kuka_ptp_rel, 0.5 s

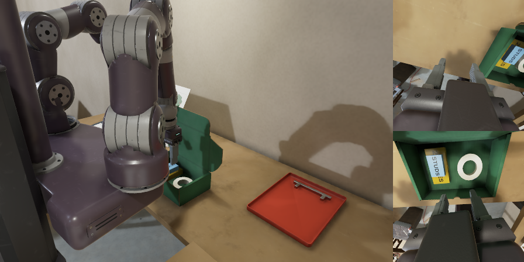R joints -34 9 53 95 0 23 35, 329 -4 931, 1 1 -100, -1 -100 -1, 49. L joints 6 1 64 90 0 24 -6, 365 220 925, 1 0 -100, 0 -100 0, 56. Torso joints 765. Base. Camera -229 -571 1396, 71 56 -41, 63 -78 2

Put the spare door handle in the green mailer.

R: PTP_REL {A1 22.20, A2 -7.41, A3 2.24, A4 9.35, A5 -0.02, A6 -4.44, A7 -46.79}
L: PTP_REL {A1 0.01, A2 -0.99, A3 -0.50, A4 0.73, A5 0.02, A6 0.75, A7 -0.03}
